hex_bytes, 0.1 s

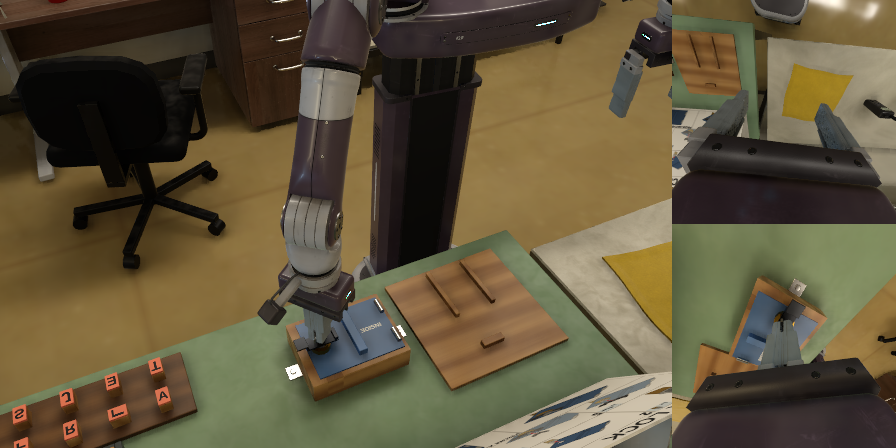R -39 731 527, 0 100 -1, -89 0 46, 2. L 454 494 763, 0 100 0, 95 0 30, 94. Base. Camera 818, -1 70 72, 100 2 0

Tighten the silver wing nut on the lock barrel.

800800800800800800FFF800800800800800800000800800800
